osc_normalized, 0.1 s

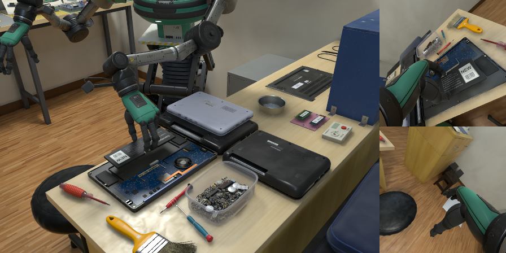R 440 -414 184, 1 0 -100, 97 -25 1, 96, tips 15 -12 123, 21 106 124, 4 106 125, -13 107 122, -28 104 102. L 633 73 65, -3 -2 -100, -52 -86 3, 50, tips 14 -14 125, 23 -78 126, 7 -81 126, -10 -43 57, -22 -42 52. Base. Camera 1368 399 584, -83 -21 -51, -23 97 -2

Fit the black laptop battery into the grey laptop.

[0.000, 0.000, 0.000, 0.000, 0.000, 0.000, -1.00, 0.000, 0.000, 0.000, 0.000, 0.000, 0.000, 0.000, 0.000, 0.000, 0.000, 0.000, 0.000, 0.000, 0.000, 0.000, -0.001, 0.018, -0.055, 0.007, 0.002, 0.014, 0.27, 0.000, 0.000, 0.000, 0.000, 0.000, 0.000, 0.000, 0.000, 0.000, 0.000, 0.000, 0.000, 0.000, 0.000, 0.000, 0.000, 0.000, 0.000]
